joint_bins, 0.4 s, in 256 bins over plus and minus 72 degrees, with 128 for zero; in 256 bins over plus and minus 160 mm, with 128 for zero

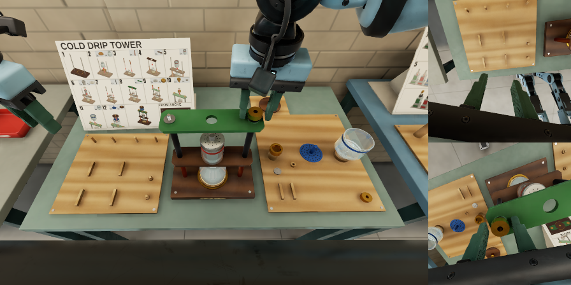R joints 146 25 -110 107 -65 77 80, 442 -82 296, 1 0 -100, 10 100 1, 38. L joints 142 66 -104 120 104 -94 33, 416 321 295, 1 0 -100, -33 -94 0, 39. Torso joints 422. Base. Head 0 55. Camera 178 -1 571, 57 0 -82, 0 -100 0

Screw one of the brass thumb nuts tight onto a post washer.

119 131 138 129 121 135 46 89 128 128 128 128 128 128 128 92 128 128 128 128 128 128
